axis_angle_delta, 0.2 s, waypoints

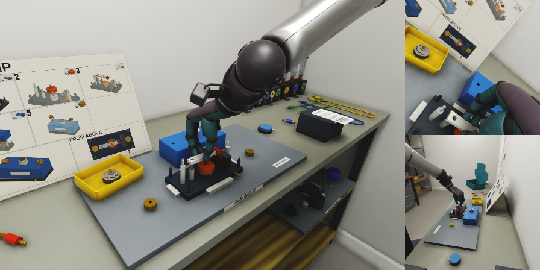R 498 237 89, 0 0 -100, 97 26 0, 11, tips 15 31 125, 24 57 126, 6 57 126, -10 43 56, -22 41 51. Camera 72 455 369, 80 -41 -45, -43 -90 5

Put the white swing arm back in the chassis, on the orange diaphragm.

position: 0.0 0.0 -0.1; gripper: 0.0; thumb: 0.1 1.4 -0.4; index: -0.1 -0.5 -0.2; middle: -0.1 -0.5 -0.2; ring: 0.0 0.0 0.0; little: 0.0 0.0 0.0
